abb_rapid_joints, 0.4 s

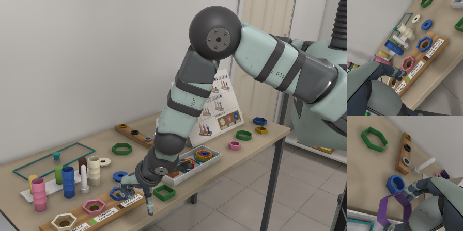R joints 98 15 35 91 62 21 47, 511 -255 80, 2 2 -100, 54 -84 -1, 50, tips 13 8 104, 20 70 105, 6 70 105, -8 36 47. L joints 121 14 -3 110 -22 16 -46, 499 195 147, -1 -1 -100, -86 51 0, 81, tips 12 9 104, 20 -87 105, 5 -88 105, -8 -34 55. Torso joints 806. Base. Camera 279 875 681, 19 -91 -38, -97 -22 5
T_ROB_R: MoveAbsJ [98.0,14.7,35.4,91.1,62.0,20.7,46.7], vmax, fine, tool0;
T_ROB_R: g_MoveTo 49.9;
T_ROB_R: Set_thumb [12.5,7.8,104.3];
T_ROB_R: Set_index [20.0,70.3,105.2];
T_ROB_R: Set_middle [5.7,70.3,105.1];
T_ROB_R: Set_ring [-8.4,35.6,46.8];
T_ROB_L: MoveAbsJ [120.9,13.9,-3.1,109.6,-22.0,15.7,-45.9], vmax, fine, tool0;
T_ROB_L: g_MoveTo 80.6;
T_ROB_L: Set_thumb [12.4,9.3,103.6];
T_ROB_L: Set_index [19.8,-86.6,105.2];
T_ROB_L: Set_middle [5.1,-88.3,105.4];
T_ROB_L: Set_ring [-8.3,-33.9,55.2];
Set_torso [805.7];
Set_base [0.0,0.0,0.0];

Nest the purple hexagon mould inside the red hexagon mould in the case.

T_ROB_R: MoveAbsJ [95.3,17.0,33.6,103.2,65.4,28.2,60.7], vmax, fine, tool0;
T_ROB_R: g_MoveTo 35.0;
T_ROB_R: Set_thumb [13.4,19.5,103.3];
T_ROB_R: Set_index [19.0,63.8,104.4];
T_ROB_R: Set_middle [5.5,63.9,104.1];
T_ROB_R: Set_ring [-8.3,35.6,46.7];
T_ROB_L: MoveAbsJ [120.9,13.8,-3.0,109.5,-22.0,15.7,-45.8], vmax, fine, tool0;
T_ROB_L: Set_thumb [12.5,9.5,103.8];
T_ROB_L: Set_index [19.9,-88.2,105.5];
T_ROB_L: Set_middle [5.1,-88.5,105.4];
T_ROB_L: Set_ring [-8.3,-33.7,55.4];
Set_base [0.1,-0.2,0.0];
